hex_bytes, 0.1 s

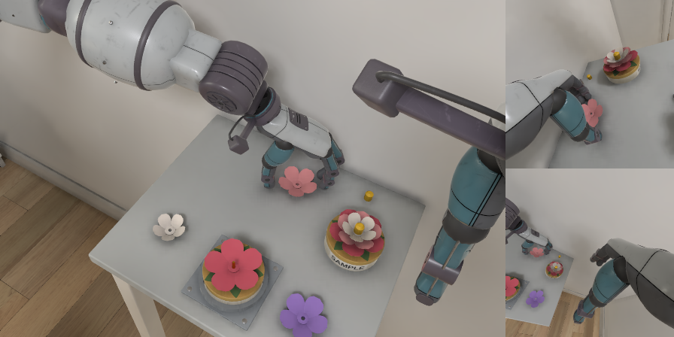R 197 318 204, 0 100 0, 61 0 79, 119, tips 21 -14 152, 30 130 154, 6 130 155. L 107 635 497, 1 100 0, -100 1 -8, 80, tips 21 -8 153, 30 -108 155, 6 -108 155. Camera 1459, 3 77 63, 100 -4 0

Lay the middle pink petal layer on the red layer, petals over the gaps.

800800800800800800000800800800800800800800800800800800800800800800667800800800800800800800800800
